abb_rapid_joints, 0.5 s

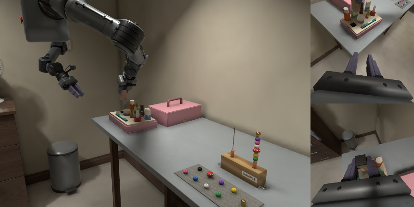R joints 54 50 -89 113 -35 -1 -134, 357 -39 175, -2 73 -68, 100 3 0, 29. L joints 21 58 -127 136 59 -26 -173, 142 103 147, 50 -54 -68, -73 -68 0, 29. Torso joints 537. Base. Camera -67 -1310 453, 43 87 -26, 90 -44 -1
T_ROB_R: MoveAbsJ [53.6,50.2,-88.6,113.4,-35.4,-0.6,-134.5], vmax, fine, tool0;
T_ROB_R: g_MoveTo 29.3;
T_ROB_L: MoveAbsJ [20.9,57.7,-127.2,136.1,59.4,-26.3,-172.7], vmax, fine, tool0;
T_ROB_L: g_MoveTo 28.8;
Set_torso [537.4];
Set_base [0.0,0.0,0.0];

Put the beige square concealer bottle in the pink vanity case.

T_ROB_R: MoveAbsJ [50.6,43.3,-92.3,102.2,-31.9,2.0,-141.6], vmax, fine, tool0;
T_ROB_R: g_MoveTo 0.4;
T_ROB_L: MoveAbsJ [21.0,57.8,-127.2,136.2,59.3,-26.3,-172.7], vmax, fine, tool0;
Set_base [0.1,0.0,0.0];
